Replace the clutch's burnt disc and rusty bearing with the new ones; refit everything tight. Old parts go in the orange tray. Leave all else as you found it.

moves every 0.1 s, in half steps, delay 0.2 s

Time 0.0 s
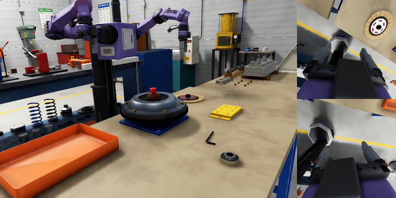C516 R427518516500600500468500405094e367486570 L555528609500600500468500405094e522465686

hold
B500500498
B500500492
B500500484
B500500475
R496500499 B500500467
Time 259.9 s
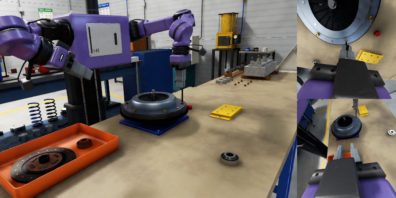C516 R453526411553553567578500438027e355494422 L531553470500600500559500581005e546482551

hold
L502504500500516500500e502512500
L502504502500530500500
L502504502500542500500
L502504502500544500500
L502504502500546500500
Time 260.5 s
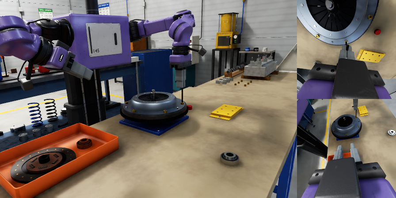C516 R453526411553553567578500438027e355494422 L531553470500600500567500574005e546483552

L502504502500546500500e504520503
L502504500500548500500
L502504500500546500500
L502504500500534502500
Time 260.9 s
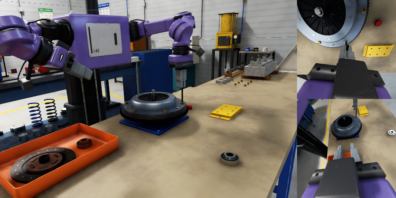C516 R453526411553553567578500438027e355494422 L531553471500600500584499554005e547486552

hold
hold
hold
L500502500500496500500
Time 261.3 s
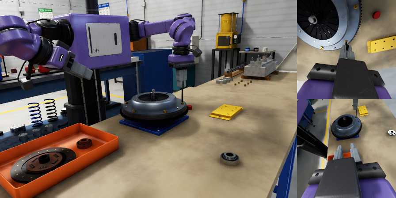C516 R453526411553553567578500438027e355494422 L532553471500600501592500540005e547486552

L500498500500490500500
L500480500500490500500
L498456502
L494440513500492500500e501470518
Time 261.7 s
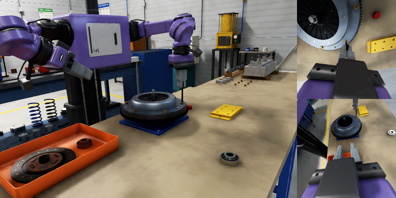C516 R453526411553553567578500438027e355494422 L532553471500600501590500543005e547485552

L486438532500484500500e503468529
L475458565500468500500
L466482594500454500500
L459508613502446500500
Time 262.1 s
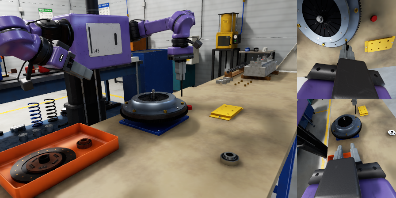C516 R453526411553553567578500438027e355494422 L530544473500600500588500547005e547481555

L456524614502446502500e507494590
L462534591502456502500
L473538562502468502500
L486528532
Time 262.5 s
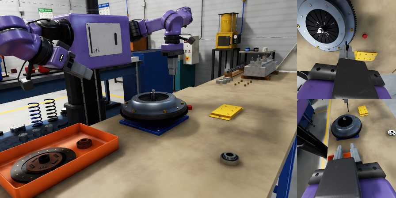C516 R453526411553553567578500438027e355494422 L524543491500600500570500571005e548477570

L494514513
hold
hold
hold
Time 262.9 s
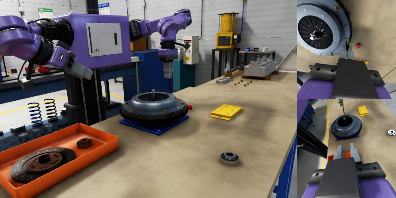C516 R453526411553553567578500438027e355494422 L520548499499600500559500581005e549478577

hold
hold
L502498500
hold
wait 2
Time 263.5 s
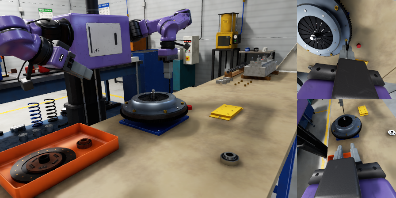C516 R453526411553553567578500438027e355494422 L521548499499600501559500581005e549478577

L500506500
L500512500
L500516500500498498500
L500516500
L500514500
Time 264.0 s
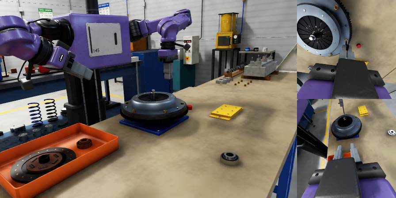C516 R453526411553553567578500438027e355494422 L521550499500600501559500581005e549479576

L500510500
L500508500
L500508500
L500510500
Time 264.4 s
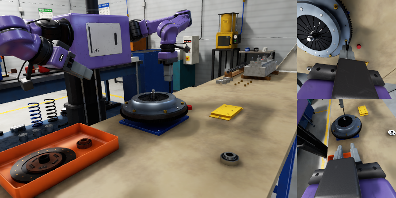C516 R453526411553553567578500438027e355494422 L521551499500600501559499581005e549479576

hold
hold
L500504500
L500500500
hold
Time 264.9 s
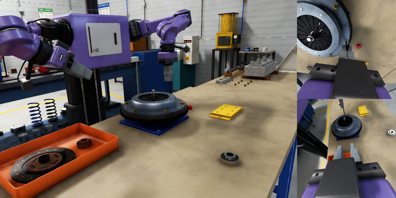C516 R452526411553553567578500438027e355494422 L521551499501600500559499581005e549479576

L500504502
hold
L497506504
L498506502
